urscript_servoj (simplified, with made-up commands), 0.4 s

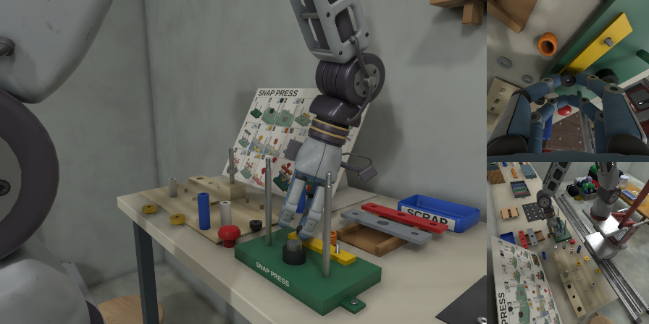R joints -2 29 119 17 47 125, 711 73 871, -23 21 -95, -72 -69 3, 17, tips 18 -16 146, 18 17 146, -18 5 142, -18 -5 142. Torso joints 374. Camera 325 -316 1104, 57 79 -22, 81 -59 -2
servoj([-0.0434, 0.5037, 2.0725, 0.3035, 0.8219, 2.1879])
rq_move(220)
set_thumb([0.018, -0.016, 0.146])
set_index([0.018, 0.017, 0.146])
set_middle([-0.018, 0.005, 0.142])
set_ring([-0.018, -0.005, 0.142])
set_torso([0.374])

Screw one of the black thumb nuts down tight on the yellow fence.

servoj([-0.0149, 0.4357, 2.1993, 0.5361, 0.5828, 2.8600])
rq_move(251)
set_thumb([0.018, 0.004, 0.137])
set_index([0.018, -0.012, 0.132])
set_middle([-0.018, -0.011, 0.133])
set_ring([-0.018, 0.011, 0.134])
